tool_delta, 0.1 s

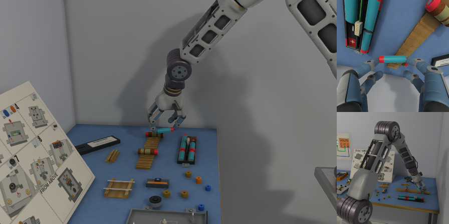R -18 428 1140, -20 90 39, -93 -4 -38, 57, tips 18 -37 147, 18 36 147, -18 32 146, -18 -32 146. Base. Camera 492, 0 32 95, 100 0 0

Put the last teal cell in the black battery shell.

R505489497491503485485t500502499i500498500m500502500r500498500 B500500500
